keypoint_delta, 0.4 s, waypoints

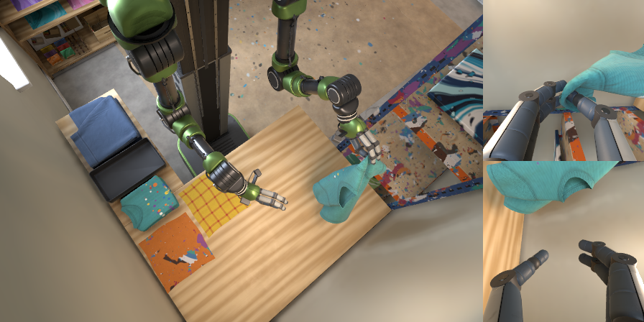R 203 1010 157, 91 21 -35, 19 -98 -8, 45, tips 0 -32 145, 12 31 147, -12 31 146. L 473 841 281, 56 15 -82, -8 99 12, 0, tips 0 9 146, 12 -3 148, -12 -1 147. Base. Camera 1399, 7 95 30, 100 -7 0

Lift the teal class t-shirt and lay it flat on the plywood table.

R504496510500496499499505501t500499500i500500500m500501500 L505498511499499500499499501t500472484i500524487m500520489 B413548505
